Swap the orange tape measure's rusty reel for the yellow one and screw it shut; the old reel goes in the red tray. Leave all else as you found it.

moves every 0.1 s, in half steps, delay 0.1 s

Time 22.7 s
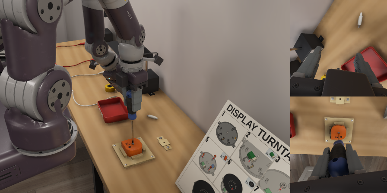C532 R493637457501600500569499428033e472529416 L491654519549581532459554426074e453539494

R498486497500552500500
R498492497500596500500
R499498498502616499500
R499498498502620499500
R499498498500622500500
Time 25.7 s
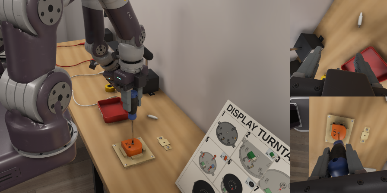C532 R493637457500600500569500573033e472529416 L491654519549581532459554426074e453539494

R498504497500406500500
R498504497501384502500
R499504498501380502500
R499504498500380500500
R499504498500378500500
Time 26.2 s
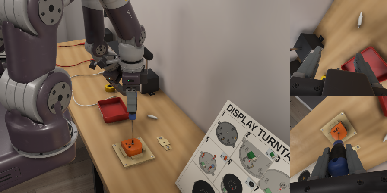C532 R493637457500600500489500599033e472529416 L491654519549581532459554426074e453539494

R499504498500378500500
R499504498501380502500e501508497 Le501500502
R499504498501380502500
R499504498501380502500
R499504498501378502500
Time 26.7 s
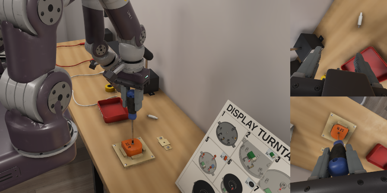C532 R493637457500600500407500536033e472529415 L491654519548581532459554426074e453539494

R499504498501378502500
R497504499501380502500
R497504499503380501500
R497504499503378501500
R497504499501380502500
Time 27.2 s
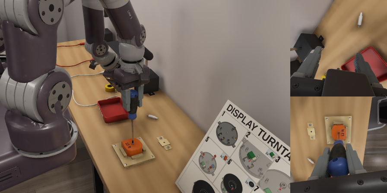C532 R493637457500600500425500434033e472529416 L491654519549581532459554426074e453539494

R498504501501380502500
R497504499501378502500
R497504499501378502500e499508496 Le501500502
R497504499501380502500
R496504498501380502500
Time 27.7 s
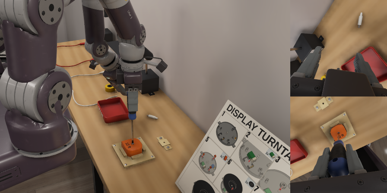C532 R493637457500600499523499403033e472529416 L491654520549581532459554426074e453539494

R496502498501388502500
R499494498501432502500
R499488498501490502500
R499486498503552501500
R498492497500596500500
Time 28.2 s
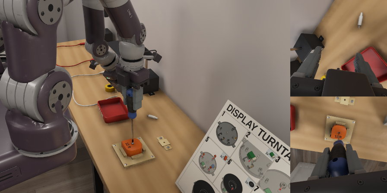C532 R493636457500600500569500428033e472528415 L491654520548581532459554426074e453539494

R498496497500616500500
R499498498499620498500
R500498500499620498500
R499498498500622500500
R498498497502622499500
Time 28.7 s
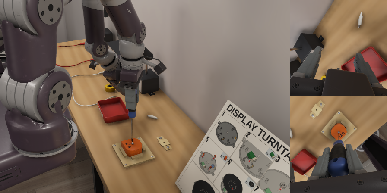C532 R493636457500600500471500404033e472528415 L491654520549581532459554426074e453539494

R498498497501620497500
R498498497500622500500
R498500497500622500500e501506497 Le501500502
R499500498500622500500
R499498498500622500500
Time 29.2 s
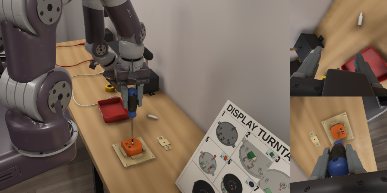C532 R493636457500600500401500484033e472528415 L491654519548581532459554426074e453539494

R499498498502622499500
R498498497502620499500
R498498497500622500500
R499498498500622500500
R499498498502620499500
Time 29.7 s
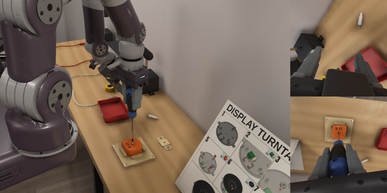C532 R493636457500600500442500582033e472528415 L491654519549581532459554426074e453539494

R497498499502622499500
R497498499500622500500
R499498498500618500500
R499500498502602499500e498506497 Le501500502
R499502498502578499500
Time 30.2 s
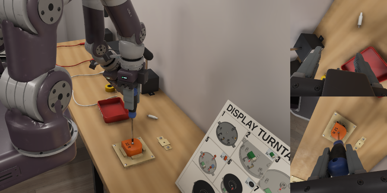C532 R493636457500600500546500589033e472527415 L491654519549581532459554426074e453539494

R499508498500544500500
R498512497500516500500
R499508498
hold
hold
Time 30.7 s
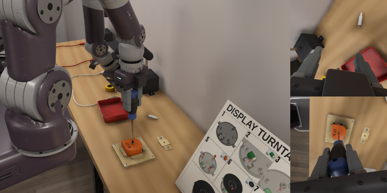C532 R493637457500600500569500573033e472529415 L491654519549581532459554426074e453539494

R499504498500452500500
R499504498500402500500
R499504498500380500500
R499504498500380500500
R499504498500380500500
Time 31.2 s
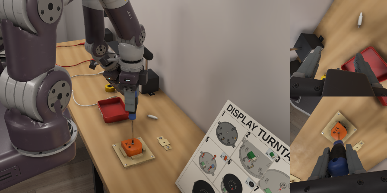C532 R493637457500600500510500599033e472529416 L491654519549581532459554426074e453539494

R501504497501378502500
R501504497501378502500
R499504498500380500500e498508497 Le501500502
R499504498502380499500
R499504498503378501500
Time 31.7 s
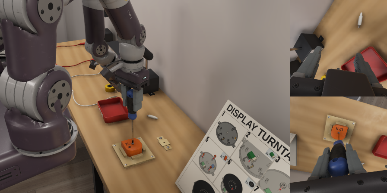C532 R493637457500600499417500555033e472529416 L491654519549581532459554426074e454539495

R500504500501378502500
R500504500500378500500
R497504499501380502500
R497504499503378501500
R497504499503380501500
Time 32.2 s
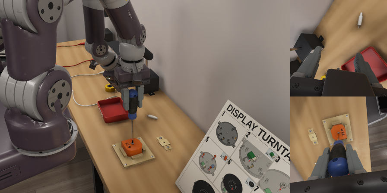C532 R493637457500600499412500452033e472529416 L491654519549581532459554426074e454539495

R497504499501378502500
R498504501501378502500
R497504499501378502500
R497504499501380502500e499508496 Le500498500
R497504499501380502500
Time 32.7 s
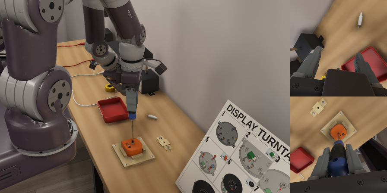C532 R493637457500600499502499400033e472529416 L491654519549581532459554426074e454539495

R496504498501380502500
R496502498501388502500
R499494498501434502500
R499486498501488502500
R499486498503550501500
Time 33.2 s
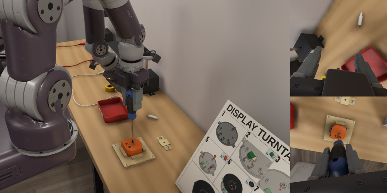C532 R493637457500600500574500433033e472529416 L491654520549581532459554426074e454539495

R498492497502596499500
R499498498500618500500
R499498498500620500500
R499498498499622498500
R499498498499622498500
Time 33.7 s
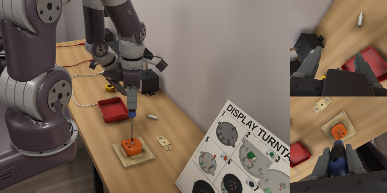C532 R493635457500600500493500400033e472528415 L491654519549581532459554426074e454539495

R498498497500620500500
R499498496502622499500
R501498497502622499500e499506496 Le502500499
R499498498500620500500
R498498497500622500500
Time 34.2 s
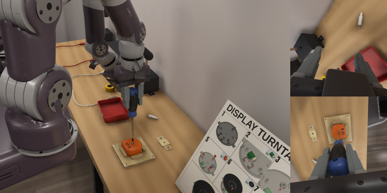C532 R493635457500600500407500462033e472528415 L491654519548581532459554426074e454539495

R498500497500622500500
R497498499502622499500
R497498499502622499500
R499498498500622500500
R498498497500622500500
